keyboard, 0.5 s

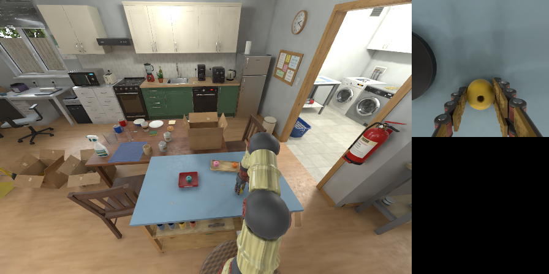R 263 971 591, -1 100 -1, -87 -1 -49, 40. Base. Camera 1000, 0 61 79, 100 0 0

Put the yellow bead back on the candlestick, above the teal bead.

> x8
